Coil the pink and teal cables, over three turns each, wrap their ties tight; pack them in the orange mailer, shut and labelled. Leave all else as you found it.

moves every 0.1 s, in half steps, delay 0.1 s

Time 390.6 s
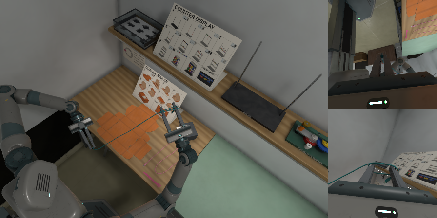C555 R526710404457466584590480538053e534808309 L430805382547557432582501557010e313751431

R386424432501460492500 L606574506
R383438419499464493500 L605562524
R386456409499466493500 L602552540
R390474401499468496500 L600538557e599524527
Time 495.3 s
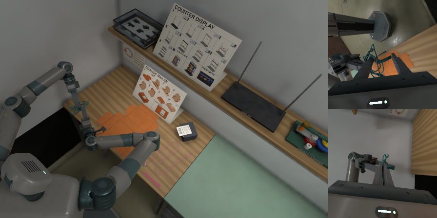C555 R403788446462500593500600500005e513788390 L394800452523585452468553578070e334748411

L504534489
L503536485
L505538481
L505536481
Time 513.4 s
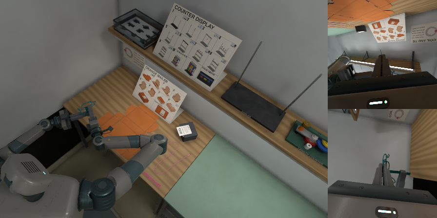C555 R413788448462500593500600500005e524784385 L409812450592497538462500592002e291824361

L515492458476502498500e458454518
L521488443451502485500e452442523
L525480435428502473500e446422535
L529472429413500464500e447402549
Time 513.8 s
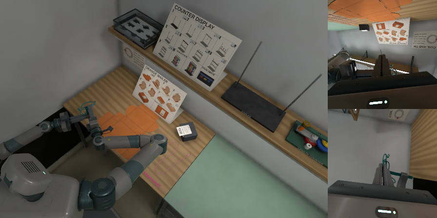C555 R413788448462500593500600500005e524784385 L411811443593500538463519591002e285817363

L527462433407500459500e456386560
L525452438402502459500e467390559
L523444444400502459500e480408549
L520440451400502459500e488430537
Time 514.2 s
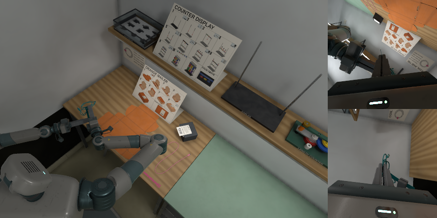C555 R413788448462500593500600500005e524784385 L415804433592500538473570566002e276798373

L516432462400500459500e495438532
L510428474402500459500e495438529
L506430485406500461500e495438526
L501438494412500462500e496440524
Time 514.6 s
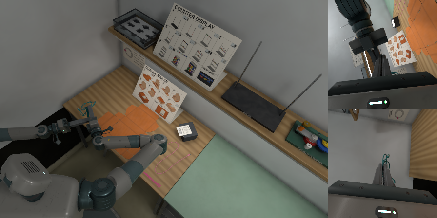C555 R413788448462500592500600500005e524784385 L418793427592501538494599513002e274786379

L498448501420500466500e496448518
L496454505426500467500e495456514
L498464507442500474500e497468510
L498478504465500484500e499482506
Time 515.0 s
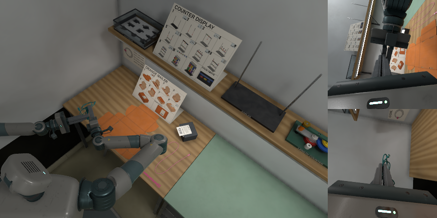C555 R413788448462500592500600500004e524784385 L418784428592500538514593466002e273776382

hold
hold
hold
hold
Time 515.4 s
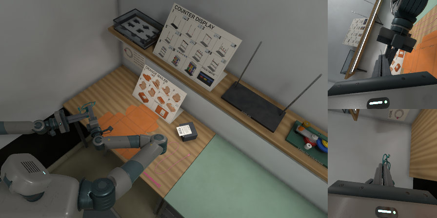C555 R413788448462500592500600500004e524784385 L417782428592500538518588456002e273773383

hold
hold
hold
L501496494
Le501490504
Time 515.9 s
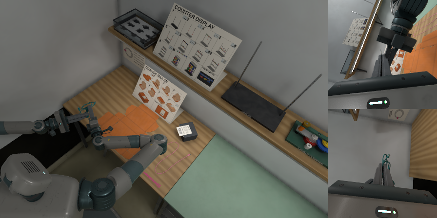C555 R413788448462500592500600500004e524784385 L417782428592500538518588456002e273773383

L502496493
hold
L504496495
L501496494
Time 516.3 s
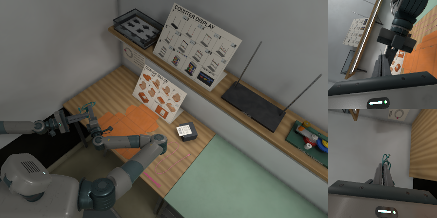C555 R413788448462500592500600500004e524784385 L418782428592500538518588457002e273771384

L501496494
L501496494
L502496493
hold
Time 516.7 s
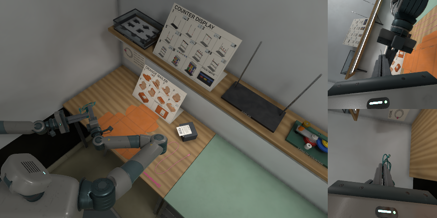C555 R413788448462500592500600500004e524784385 L418782428592500538518588457002e273771384

hold
L502496496
hold
hold
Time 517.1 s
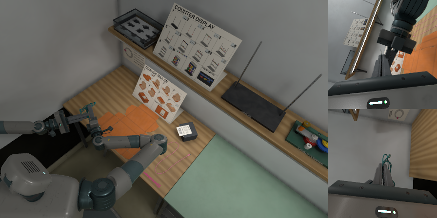C555 R413788448462500592500600500004e524784385 L418782427592500538518588456002e273771384

hold
hold
L495482506477500490500e498490501
L491468517454500480500e494476502
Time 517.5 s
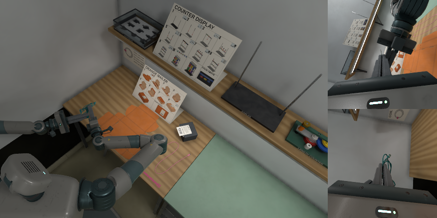C555 R413788448462500592500600500004e524784385 L418782427592500538518588456002e273770384

L487458528435500472500e495466504
L484460535428500470500e493472501
L482464542425500469500e497484500
L480472546424500468500e495496496
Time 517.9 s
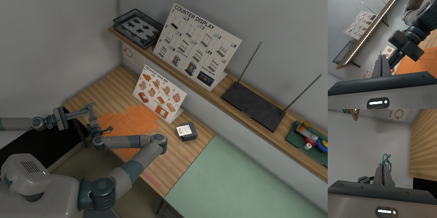C555 R413788448462500592500600500004e524784385 L416776431593500538528567431002e272765385

L478480547424500468500e496508495
L477486548424500468500e499516496
L478494547428500470500e502524496
L482500542438498472500
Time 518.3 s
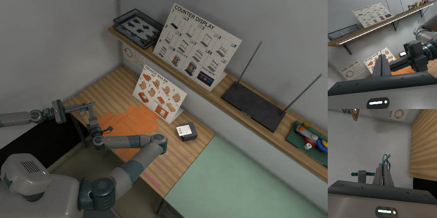C555 R413788448462500593500600500004e524784385 L413773440593501537536524410002e271765384

L488502527458498482500
hold
hold
hold
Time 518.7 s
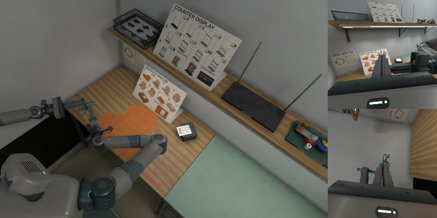C555 R413788448462500593500600500004e524784385 L410773446593500538538492408002e272768383

hold
hold
hold
hold
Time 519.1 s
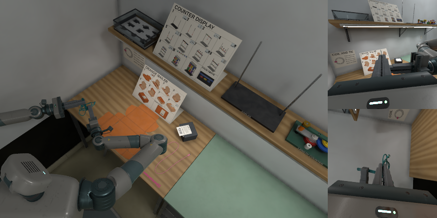C555 R413788448462500593500600500004e524784385 L410773446593501538538492408002e272768383

hold
hold
hold
hold
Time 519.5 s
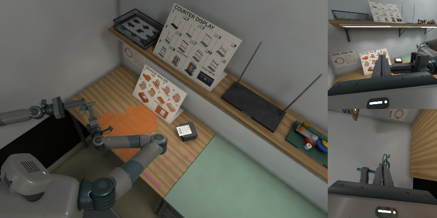C555 R413788448462500593500600500004e524784385 L410773446593501538538492408002e272768383

L500496500499500498500
hold
L500494503496500498500
L498494504
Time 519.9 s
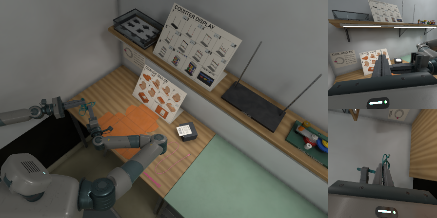C555 R413788448462500593500600500004e524784385 L410773446593500538538491408002e272769383

L498492504496500498500
L497494502496500498500
L498494501496500498500
L498496501496500498500
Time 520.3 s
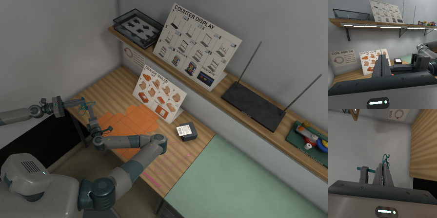C555 R413788448462500593500600500004e524784385 L410772447593500538537489408002e272768383

L498496501496500498500
L498496501496500498500
L498496501496500498500
L498496501
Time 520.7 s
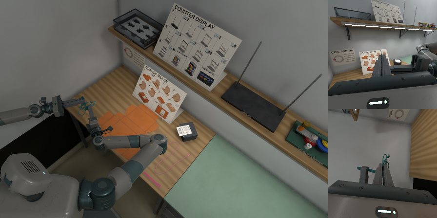C555 R413788448462500593500600500004e524784385 L410772448593500537537486408002e272768383

hold
L500496500499498498500
hold
hold
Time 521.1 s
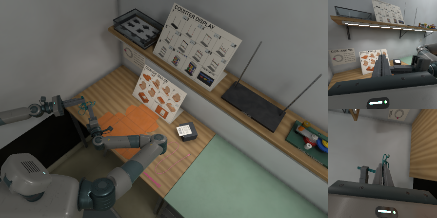C555 R413788448462500593500600500004e524784385 L409772448593500538537484409002e272769383

L500496497500500500500
hold
hold
hold
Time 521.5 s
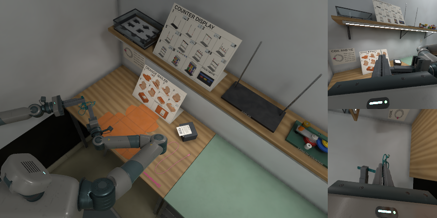C555 R413788448462500593500600500004e524784385 L409772448593500538537484409002e272768383

hold
L496506511481500492500
L490514523461500482500
L486524531446500476500
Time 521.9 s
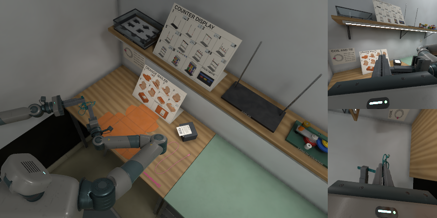C555 R413788448462500593500600500004e524784385 L409772449593501538537481409002e272768383

L485530532442500474500e514554495
L487534528440500476500e514550495
L490538523440498476500e514546495
L494538518444498477500e512536496
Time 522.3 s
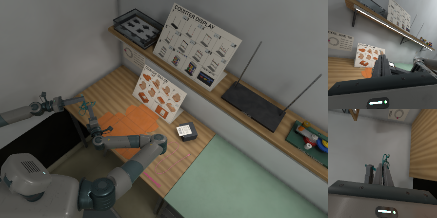C555 R413788448462500593500600500004e524784385 L407777454593500537532447421002e273776382

L494536512450498478500e509530495
L496532508466500486500e510528497
L497528502e509528495
Le506518498
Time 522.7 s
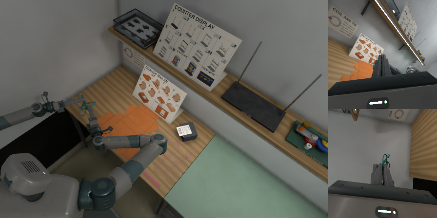C555 R413788448462500593500600500004e524784385 L406784457593500538524423441002e275782381

L499508498
hold
hold
L502498499497498500500
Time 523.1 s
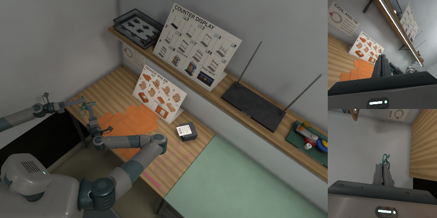C555 R413788448462500593500600500004e524784385 L405786458593500537523421443002e275784381

L500500500485498494500
L500500503474500490500
L498502504477500490500
L498500504
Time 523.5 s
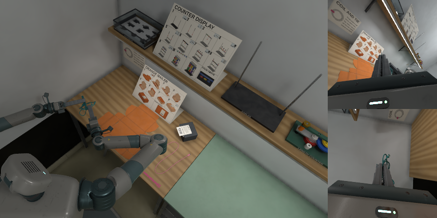C555 R413788448462500593500600500004e524784385 L405786458593501538521417449002e275783381

L497502502
hold
L497502500
L500504500
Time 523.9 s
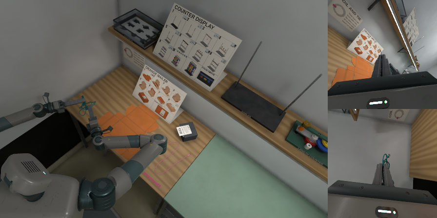C555 R413788448462500593500600500005e523784385 L405787459593501538519413454002e275784381

L500506500
R500498497 L500496500
L499494498
hold
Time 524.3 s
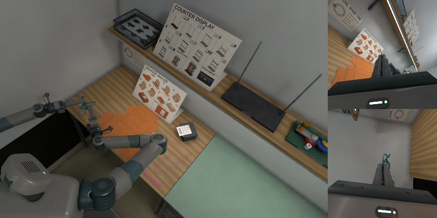C555 R413788448462500593500600500005e523784385 L405788459593500537519413454002e276784381

L499498498500500500500
hold
hold
L500498500500498500510
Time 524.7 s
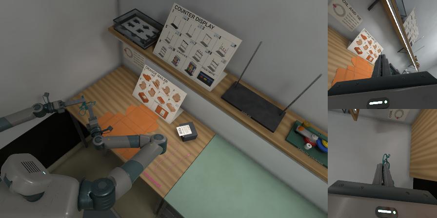C555 R413788448462500593500600500005e523784385 L405787459593500537519413454002e276784381

L500498500500498500508
L500498497
hold
L497496500503500500500
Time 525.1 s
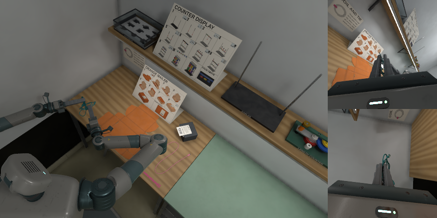C555 R413788448462500593500600500005e524784385 L405787459592500538519413454010e276784381

L496494505507500502500
L489488519514500505500
L483482534522500508500
L477474546531500517500e511490514
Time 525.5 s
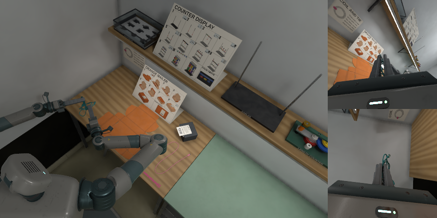C555 R413788448462500592500600500005e524784385 L404786460592500538520415451010e276784381

L475466550537502527500e508460524
L478462540556504543510
L483462521580506557500
L488466501597512569500
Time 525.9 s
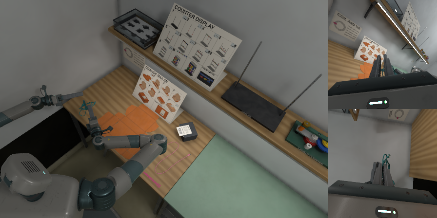C555 R413788448462500593500600500005e524784385 L400782469593505537530431434020e277779384

L491468492599520578500
L493470488592526583500
Re498500501 L492474486586530585500e504368522
L493480485582538586500
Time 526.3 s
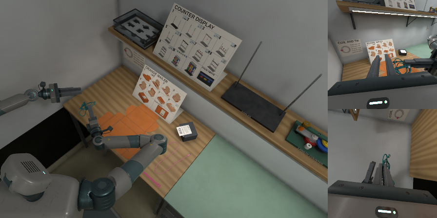C555 R413788448462500593500600500005e524784385 L399776469590523536538495408020e275761387

L493482485579544585500
L495488484575552583500
L495490484571560581500
L496496482566568578500e552440531
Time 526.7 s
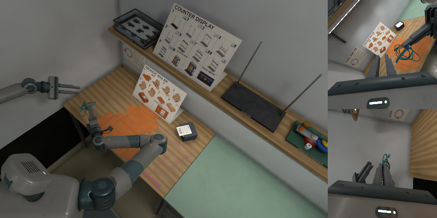C555 R413788448462500593500600500005e524784385 L397773467580549533503552415020e277743390

L498500481562574576500e557442531
L498506481551580569500e565454535
L499510483541586562500e574470539
L501514484528594552540e591486548
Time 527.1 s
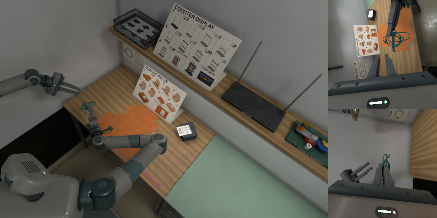C555 R413788448462500593500600500005e523784385 L397774464565572525445567451020e286733395

L503518485515600542540e607498553
L505522486503606530540e624510555
L505526486498610520520e640520556
L506526488495610509500e653532550
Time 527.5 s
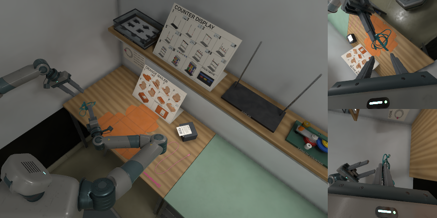C555 R413788448462500593500600500005e523785385 L397777462551586500414551501060e302731403

L506526488496602501500
L505524491496594495500
L504526492505590484500
L504528492515592471500
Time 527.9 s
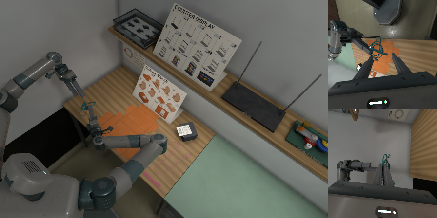C555 R414788448462500593500600500005e523785385 L398781461539587469429550550070e327736410

L501526494517572469500
L499514496512542480500
hold
hold
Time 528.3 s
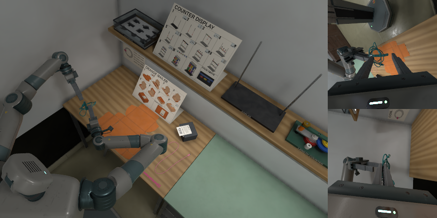C555 R414788448462500592500600500005e524784385 L399785461536583458466554577070e339740411

hold
hold
hold
L496500495
L495500494
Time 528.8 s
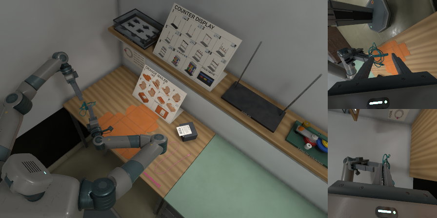C555 R414788448462500593500600500005e524784385 L399786461536583458468553578070e339740411

hold
L495498494
hold
hold
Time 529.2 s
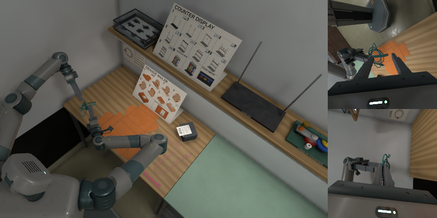C555 R414788448462500593500600500005e524784385 L399786461536584459468553578070e338740411

hold
L506516488
L512532480
L516544475e487526503
L516542475
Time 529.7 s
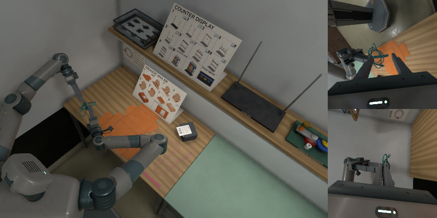C555 R414788448462500592500600500005e524784385 L400788459536584459468553578070e337742411

L514540476
L517536476
L516536478
L514534479
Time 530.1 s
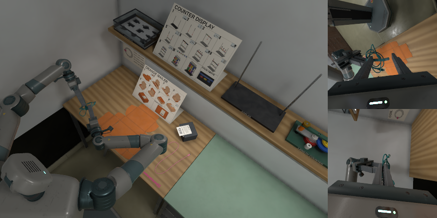C555 R414788448462500592500600500005e524784385 L403795456536584459468553579070e333746411

L511532481
L512530483
L511530484
L509528485
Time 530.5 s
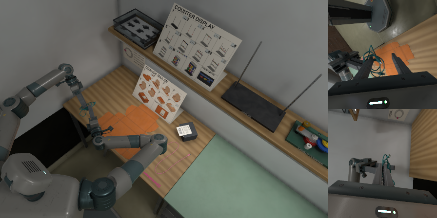C555 R414788448462500592500600500005e524784385 L405802453536584459468553578070e331751411

L505518491
L502508493
hold
hold
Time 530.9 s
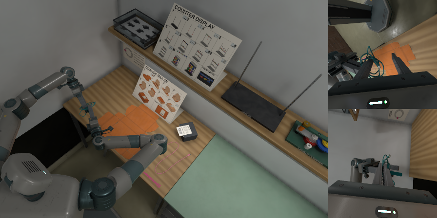C555 R414788448462500592500600500005e524784385 L407805452536584459468553578070e331753411

hold
L498498497
hold
hold
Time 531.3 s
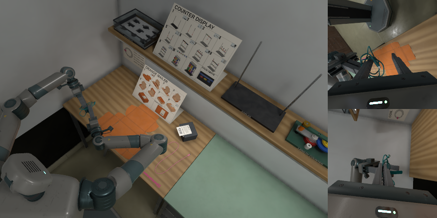C555 R414788448462500592500600500005e524784385 L407805452536584459468553578070e331753411

hold
hold
L492484503
L486470508
L481456515
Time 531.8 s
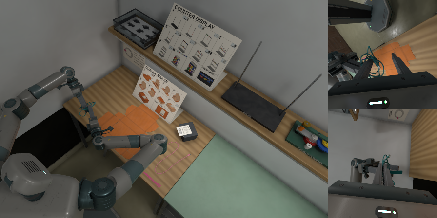C555 R414788448462500592500600500005e524784385 L406804452536583459467553578070e331753411

L481452518
L476446521
L474440525
L472438527
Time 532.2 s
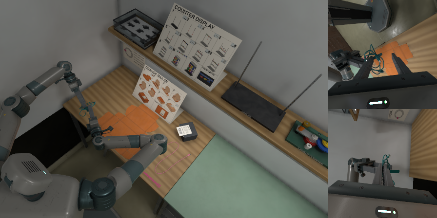C555 R414788448462500593500600500005e524784385 L403796456536583459468553578070e333749411

L469442529503500498490
L456462542518492491500e468474497
L440486557535484480475e392498488
Re500502500 L436506555548478470500e331526472
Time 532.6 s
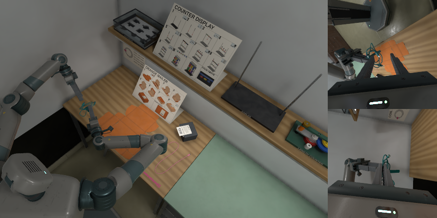C555 R414788448462500592499600500005e524784385 L397788463540584464467550580046e335742411

L446518542552478462500
L462534527554478455500
L475554514556478449500
L486570501557478443495
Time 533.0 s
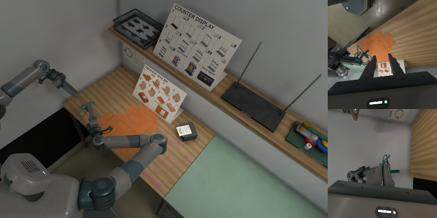C555 R413788448462500592500600500005e524785385 L389792471560580495466531588045e305749405

L493574488558480437500
L500568477555484437500e402662391
L508560468549490442500e436650398
L513552462544492446500e469650405
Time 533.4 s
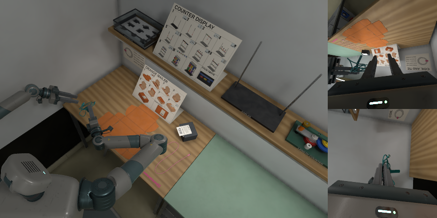C555 R413788448462500592500600500005e524785385 L388804469583550525464514592040e280775388

L520544457539494449500
L520534454537494450500
L525524450536494452500
L535514437532496447500
